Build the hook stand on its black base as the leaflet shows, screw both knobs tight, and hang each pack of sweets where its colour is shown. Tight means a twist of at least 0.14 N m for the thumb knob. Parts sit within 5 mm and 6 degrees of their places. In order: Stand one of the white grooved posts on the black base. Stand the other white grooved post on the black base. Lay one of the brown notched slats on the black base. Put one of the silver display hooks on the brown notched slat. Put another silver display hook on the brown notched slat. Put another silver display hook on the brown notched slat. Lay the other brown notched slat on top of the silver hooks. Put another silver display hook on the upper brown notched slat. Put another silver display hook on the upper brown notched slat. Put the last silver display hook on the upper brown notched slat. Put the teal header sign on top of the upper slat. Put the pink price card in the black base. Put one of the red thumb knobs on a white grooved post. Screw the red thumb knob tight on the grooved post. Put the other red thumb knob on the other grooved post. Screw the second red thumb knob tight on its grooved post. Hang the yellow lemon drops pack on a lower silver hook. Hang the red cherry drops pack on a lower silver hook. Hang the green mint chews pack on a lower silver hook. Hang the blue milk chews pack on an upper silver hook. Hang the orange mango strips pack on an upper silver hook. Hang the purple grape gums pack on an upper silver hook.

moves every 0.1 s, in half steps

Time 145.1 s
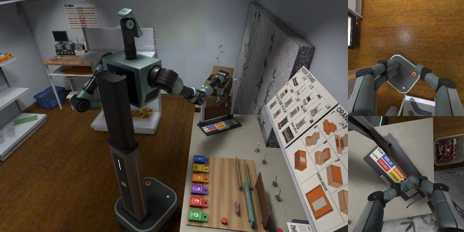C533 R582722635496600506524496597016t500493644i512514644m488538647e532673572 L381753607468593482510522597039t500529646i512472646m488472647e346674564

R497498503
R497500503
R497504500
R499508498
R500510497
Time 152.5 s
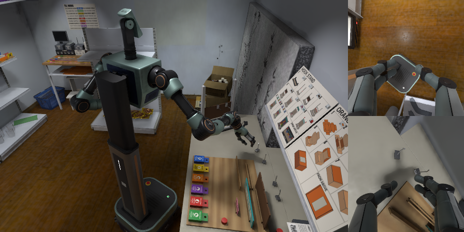C533 R616743536555582489556453431035t500473646i512525647m488526647e533673485 L381753607468593483510522597039t500529646i512472646m488472647e346674564

hold
R498498501500500500500
hold
B501499500
B509496500
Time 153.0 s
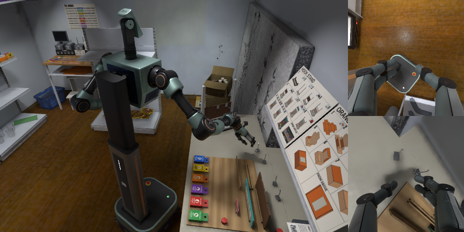C533 R616743536556582490555454430035t500473646i512525647m488526647e534672484 L381753607468593483510522597039t500529646i512472646m488472647e346674564

B521489500
B532484500
B533483499
B524488499
hold
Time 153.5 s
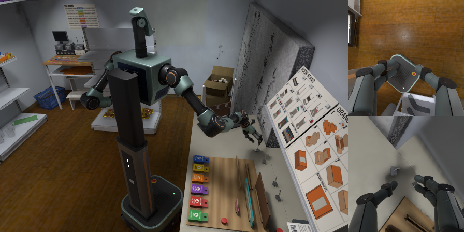C533 R632744543555583489555454430035t500473646i512525647m488526647e547672491 L397753614467593482510522597039t500529646i512472646m488472647e360675570

hold
hold
hold
hold
hold
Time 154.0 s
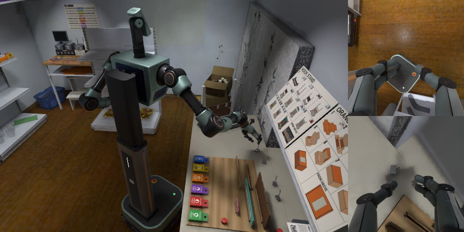C533 R628742541556582490554454430035t500473646i512525647m488526647e547672490 L394753613468593483511522597039t500529646i512472646m488472647e360674570

hold
hold
hold
hold
R509502492
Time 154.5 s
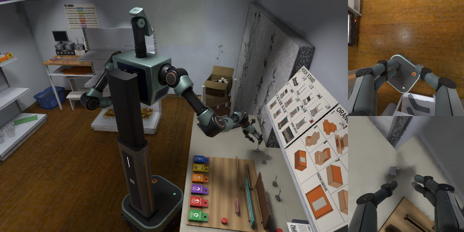C533 R630743542556582489554454430035t500473646i512525647m488526647e547672491 L395753613468593483510522597039t500529646i512472646m488472647e360674570

R525514487502502499500
R532532486
R531546490502500499500
R527542501502500499500
R523532512
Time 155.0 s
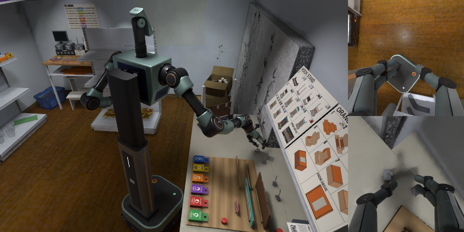C533 R637751539556582490554455429035t500473646i512525647m488526647e546678497 L395753613468593483510522597039t500529646i512472646m488472647e360674570

R522520520
R524510522
R525504521
R525504521
R525504521
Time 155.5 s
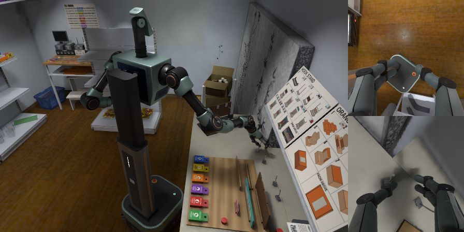C533 R644755544556582490554454429035t500473646i512525647m488526647e548683509 L395753613468593483510522597039t500529646i512472646m488472647e360674570

R524504522
R524508522
R519512523
R517514523
R511508522
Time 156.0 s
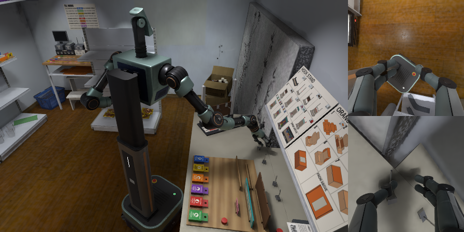C533 R650758550556582490554455429035t500473646i512525647m488526647e551684521 L395753614468593483510522597039t500529646i512472646m488472647e360674570

R495484512
R478460505
R469454503
R465460506
R475476505
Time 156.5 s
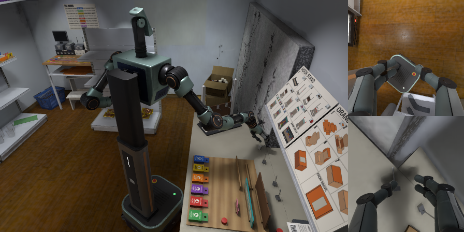C533 R646751553557582490553454429035t500473646i512525647m488526647e549684515 L395753613468593483510522597039t500529646i512472646m488472647e360674570

R490488503
hold
hold
hold
hold
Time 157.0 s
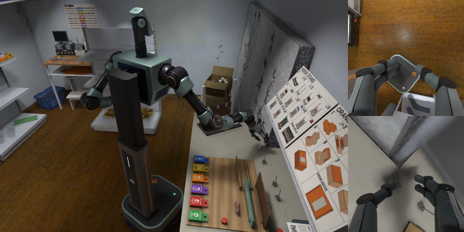C533 R645750553556582490554454429035t500473646i512525647m488526647e549684514 L395753614468593483510522597039t500529646i512472646m488472647e360674570

R494496490494492502500
R490494479487484503500
R486490465477474507500
R481486456468466511500
R474484441460458515500
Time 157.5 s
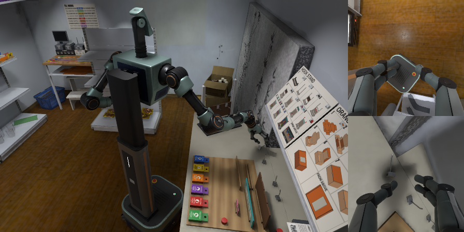C533 R641748545554583486570447452035t500473646i512525647m488526647e549681507 L395753613468593483510522597039t500529646i512472646m488472647e360674570

R469484432454452520500
R464486426453452524500
R461488423454454526500
R457492416454454529500
R455496410453458532500
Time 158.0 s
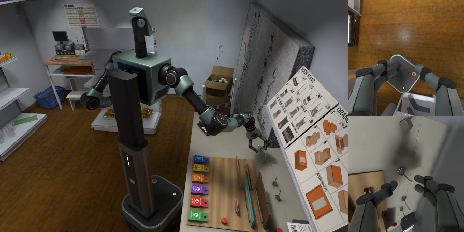C533 R631746523543585471590458510035t500473646i512525647m488526647e550671492 L395753613468593483510522597039t500529646i512472646m488472647e360674570

R453502407456462535500
R453504407460466536500
R454506402463470539500
R455508407470474539500
R460508416476480536500
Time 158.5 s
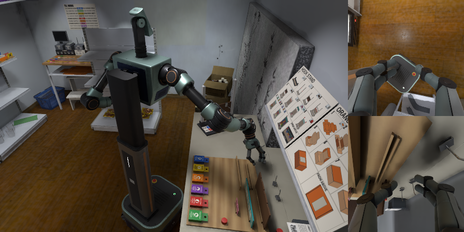C533 R618748498525584453589499545035t500473646i512525647m488526647e551658483 L395753613468593483510522597039t500529646i512472646m488472647e360674570

R468506431482484531500
R475504448488490523500
R483502467493494514500
R491498484495498507500
R496498495
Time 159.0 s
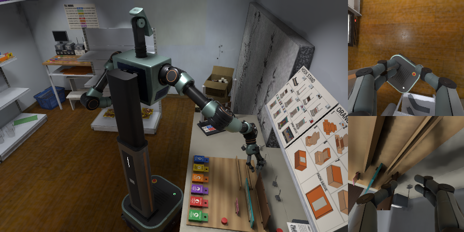C533 R614749487516583447585516551035t500473646i512525647m488526647e552654480 L395753613468593483510522597039t500529646i512472646m488472647e360674570

hold
R498498501500500500500
B501500500
B505503500
B513507500
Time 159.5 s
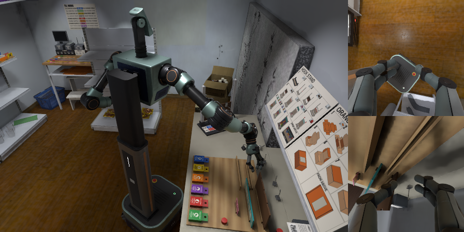C533 R614749488516583447585516551035t500473646i512525647m488526647e552654481 L395752614468593483510521597039t500529646i512472646m488472647e360674571

B522513500
B531518501
B540523501
B547526501
B552530501
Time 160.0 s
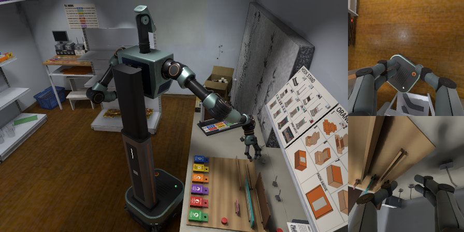C533 R618749512516583447585516551035t500473646i512525647m488526647e556654501 L398753637468593483510522597039t500529646i512472646m488472647e363675591

B555532501
B558534501
B559534501
B559534501
B558533501
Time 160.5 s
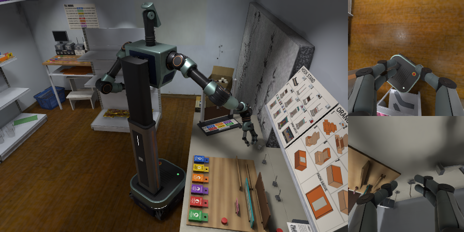C533 R623749548516583447584516551035t500473646i512525647m488526647e561654537 L403753672468593482510522597039t500529646i512472646m488472647e368674626

B554531501
B548528501
B544525500
B536520500
B527515501
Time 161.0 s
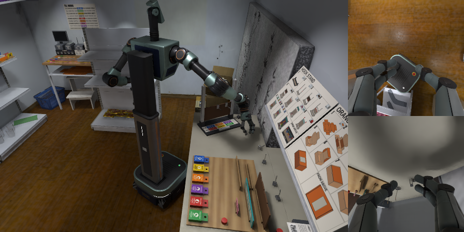C533 R627749575516583447584516551035t500473646i512525647m488526647e565654565 L407753700468593482510522597039t500529646i512472646m488472647e373674654

B518511501
B509505500
hold
hold
hold
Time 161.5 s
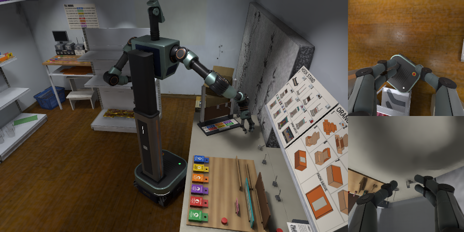C533 R628749578516583447584516551035t500473646i512525647m488526647e566654571 L408753702468593482510522597039t500529646i512472646m488472647e373674659

hold
hold
hold
hold
hold
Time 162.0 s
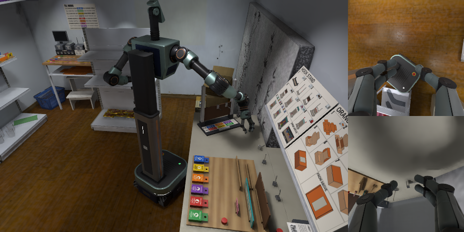C533 R628749579516583447584516551035t500473646i512525647m488526647e566654571 L408753703468593482510522597039t500529646i512472646m488472647e373674659

hold
R498498501
R502498499
R507498489500506497500
R513498478502512493500
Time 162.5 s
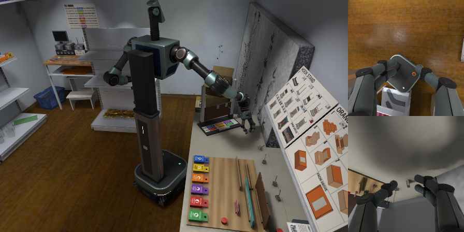C533 R629749577516583447586515549035t500473646i512525647m488526647e566654571 L408753703468593482510522597039t500529646i512472646m488472647e373674659

R523500462502518487500
R530500449504524483500
R533498443506526482500
R532496442503526482500
R524494454503520485500
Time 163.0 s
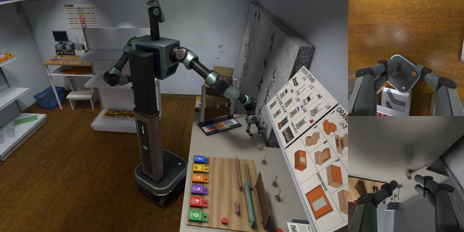C533 R637749563516583446596501529035t500473646i512525647m488526647e567654572 L408753703468593482510522597039t500529646i512472646m488472647e373674659

R514494467501514489500
R506494482500508494500
R502498493
hold
hold
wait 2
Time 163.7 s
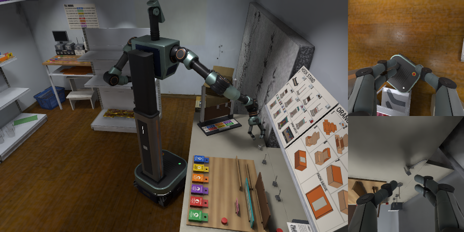C533 R639749559516583446597497524035t500473646i512525647m488526647e568654572 L408753703468593482510522597039t500529646i512472646m488472647e373674659

hold
R498496504
hold
hold
hold
R502510493
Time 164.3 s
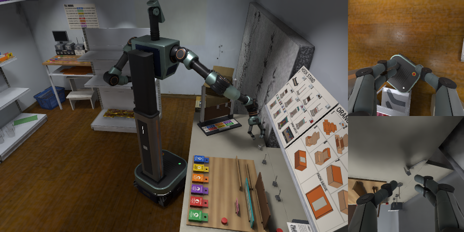C533 R639749560516583446597497524035t500473646i512525647m488526647e568654572 L408753703468593482510522597039t500529646i512472646m488472647e373674659

R506522485500498497500
R508532478502496499500
R509534474500496500500
R509534477499496498500
R507532481
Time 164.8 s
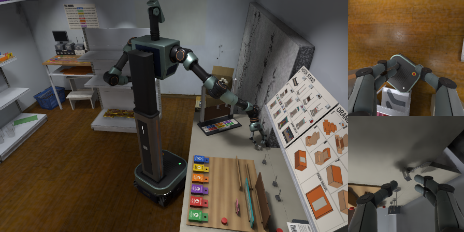C533 R641758553518583447596496527035t500473646i512525647m488526647e565664577 L408753703468593482510522597039t500529646i512472646m488472647e373674659

R506526482
R504522486
R501512492
R499502498500500500500
hold
hold
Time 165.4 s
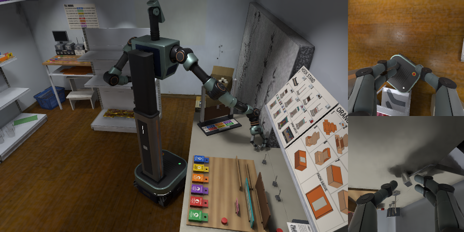C533 R642762551518583447596496527035t500473646i512525647m488526647e566669583 L408753703468593482510522597039t500529646i512472646m488472647e373674659

Rt500508500i500494500m500508500
Rt500511498i500489497
Rt500512498m500508500
Rt500511498i500490497m500507500
Rt500510498i500491498
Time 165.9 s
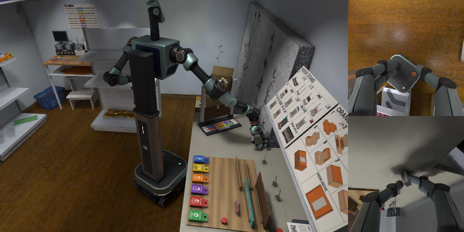C533 R642762551519583447596496527020t500488644i512514644m488536647e566669583 L408753703468593482510522597039t500529646i512472646m488472647e373674659

Rt500510498i500492498m500503500
Rt500510497i500492497
Rt500510498i500491497
Rt500510497
Rt500511496
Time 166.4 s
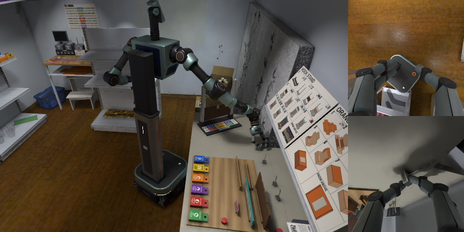C533 R642762551519583447596496527016t500492644i512513644m488537647e566669583 L408753703468593482510522597039t500529646i512472646m488472647e373674659

Rt500510496i500490496
Ri500489495
R498496501
R500482500
R499468498
R497460500
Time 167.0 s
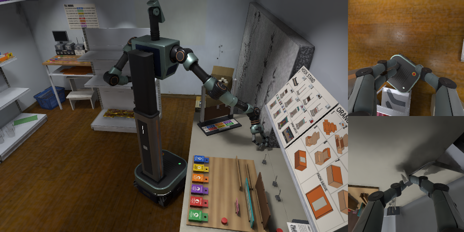C533 R643759551519583447596496527015t500494644i512514645m488537647e566666580 L408753703468593482510522597039t500529646i512472646m488472647e373674659

R497462503
R498476501
R498490501
hold
hold
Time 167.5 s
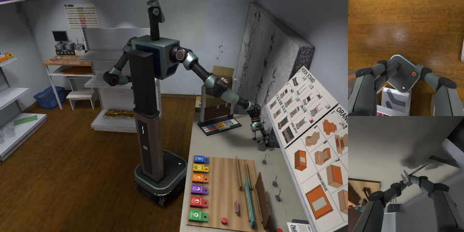C533 R642754551519583447596496527015t500494644i512514645m488537647e566661576 L408753703468593482510522597039t500529646i512472646m488472647e373674659

R492498515504510499500
R482498531509520498500
R470496554512534495500
R458496572515546496500
R449490588514556498500
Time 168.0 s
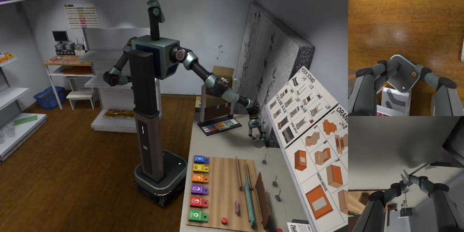C533 R637754561509586450600492504015t500494644i512514645m488537647e567660575 L408753703468593482510522597039t500529646i512472646m488472647e373674659

R440486593513560500500
R439482586510554502500
R444482571505546503500
R457484552504534505500
R472488532503520503500
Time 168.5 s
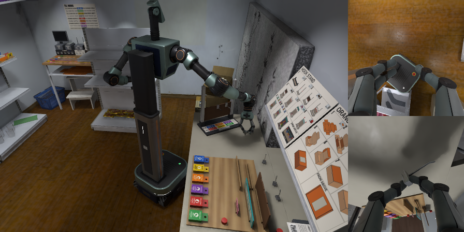C533 R622751581488590458592494460015t500494644i512514645m488537647e568659576 L408753703468593482510522597039t500529646i512472646m488472647e373674659

R486492517501510502500
hold
hold
hold
R498492501 L498496501
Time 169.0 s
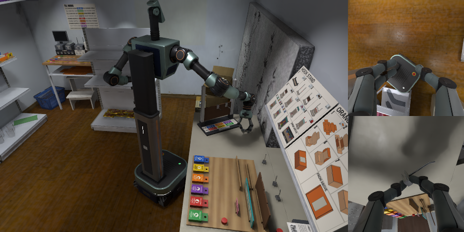C533 R621750583485590459590495456015t500494644i512514645m488537647e568658576 L408753703468593482510522597039t500529646i512472646m488472647e373674659

R498482501e500486500 L498484501e500484500
R499466498e498472501 L498470501e500468500
R497452500e500456500 L498456501e500454500
R497444500e503446497 L498446501e496452501
R498442501e505444496 L497444500e496452501
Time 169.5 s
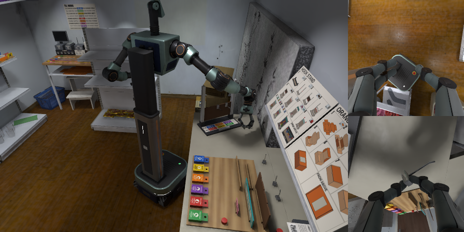C533 R621739583485590459590495456015t500494644i512514645m488537647e568649575 L408742703468593482510522597039t500529646i512472646m488472647e373666659

R497448503e503450497 L497452500e497456500
R498456501e500460500 L498460501e500460500
R500456500e498462501 L498458501e500458500
R498454501e498458501 L498456501e500456500
R498456501e497462503 L498460501e502456499
